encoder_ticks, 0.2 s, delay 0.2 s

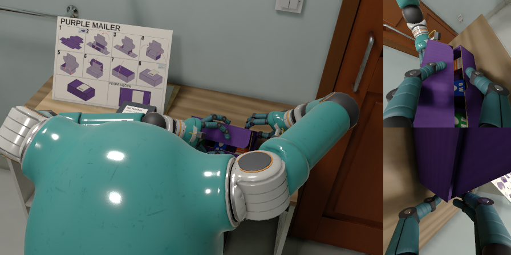R joints 94 48 -125 57 18 45 49, 613 -166 50, 20 74 -65, -14 67 73, 19, tips 0 -19 145, 12 17 147, -12 18 147. L joints 54 37 -61 109 27 -29 61, 473 -95 108, 46 -80 -39, -62 3 -79, 60, tips 0 46 146, 12 -9 145, -12 -54 146. Torso joints 470. Base. Camera -524 -252 995, 74 19 -64, 28 -96 4
3115,2590,622,2701,2255,2563,2609,19,0,-19,145,12,17,147,-12,18,147,2657,2468,1359,3283,2355,1717,2737,60,0,46,146,12,-9,145,-12,-54,146,470,0,0,2048

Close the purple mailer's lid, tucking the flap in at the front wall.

3115,2591,623,2702,2255,2562,2607,20,0,-19,145,12,17,147,-12,18,147,2656,2466,1359,3282,2353,1717,2736,52,0,46,146,12,-1,146,-12,-42,147,470,0,0,2048
